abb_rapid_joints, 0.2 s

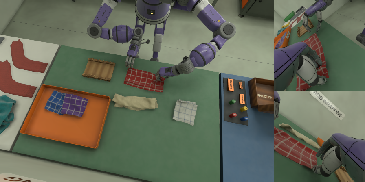R joints 75 34 -105 133 -33 -109 98, 409 -68 39, 57 -7 -82, 82 -9 57, 26, tips 15 26 124, 21 67 125, 4 68 125, -13 68 122. L joints 96 58 -86 102 107 -55 -59, 450 160 29, 0 0 -100, 1 100 0, 34, tips 15 -22 125, 21 -71 125, 4 -71 125, -13 -72 122. Torso joints 401. Base. Camera 972 54 971, -38 -5 -93, -18 98 2
T_ROB_R: MoveAbsJ [75.0,34.2,-104.6,132.8,-33.2,-109.1,97.5], vmax, fine, tool0;
T_ROB_R: g_MoveTo 26.3;
T_ROB_R: Set_thumb [15.1,26.1,124.0];
T_ROB_R: Set_index [21.1,67.2,125.3];
T_ROB_R: Set_middle [4.2,67.7,125.3];
T_ROB_R: Set_ring [-13.0,67.6,121.9];
T_ROB_L: MoveAbsJ [95.9,58.0,-85.7,101.6,107.1,-54.6,-59.4], vmax, fine, tool0;
T_ROB_L: g_MoveTo 34.1;
T_ROB_L: Set_thumb [14.9,-22.3,124.7];
T_ROB_L: Set_index [21.2,-71.5,125.2];
T_ROB_L: Set_middle [4.0,-71.3,125.3];
T_ROB_L: Set_ring [-12.6,-71.6,121.6];
Set_torso [400.7];
Set_base [0.0,0.0,0.0];

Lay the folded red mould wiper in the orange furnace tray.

T_ROB_R: MoveAbsJ [72.6,34.7,-100.4,135.3,-34.2,-109.2,93.1], vmax, fine, tool0;
T_ROB_R: g_MoveTo 26.4;
T_ROB_R: Set_thumb [15.1,26.2,123.6];
T_ROB_R: Set_index [20.5,67.9,124.9];
T_ROB_R: Set_middle [4.5,67.7,125.4];
T_ROB_R: Set_ring [-13.0,67.7,121.9];
T_ROB_L: MoveAbsJ [97.4,58.7,-85.1,102.8,107.6,-56.0,-58.1], vmax, fine, tool0;
T_ROB_L: g_MoveTo 34.2;
T_ROB_L: Set_thumb [14.9,-22.2,124.7];
T_ROB_L: Set_index [21.2,-72.0,126.0];
T_ROB_L: Set_middle [4.1,-70.8,125.4];
T_ROB_L: Set_ring [-12.6,-71.7,121.6];
Set_base [0.1,-0.1,0.0];
